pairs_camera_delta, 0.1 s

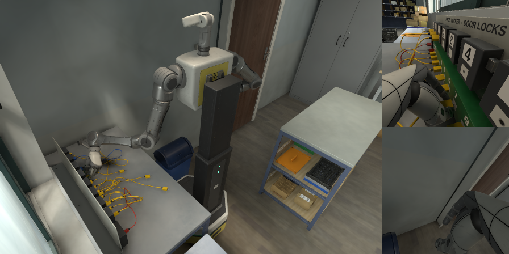R 96 -197 1943, -21 76 61, 15 -59 79, 18, tips 15 27 134, 17 75 135, 7 47 81, -11 44 71. L -608 290 1373, -47 87 13, -70 -46 55, 5, tips 16 -36 134, 17 -64 135, 7 -49 67, -11 -47 60. Base. Camera 1146, 4 -79 -61

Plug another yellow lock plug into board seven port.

R: position x=+0 y=+0 z=+0 rotation rx=+0.1 ry=+0.0 rz=+0.0 grip=+1 thumb thumb_x=+0 thumb_y=+0 thumb_z=+0 index index_x=+0 index_y=+0 index_z=+0 middle middle_x=+0 middle_y=+0 middle_z=+0 ring ring_x=+0 ring_y=+0 ring_z=+0 | L: position x=-7 y=+5 z=-4 rotation rx=+0.0 ry=+0.0 rz=+0.2 grip=-5 thumb thumb_x=+3 thumb_y=-26 thumb_z=-10 index index_x=+4 index_y=+24 index_z=-11 middle middle_x=+0 middle_y=+0 middle_z=+0 ring ring_x=+0 ring_y=+1 ring_z=+0 | base forward=+0 left=+0 turn_left=+0.0
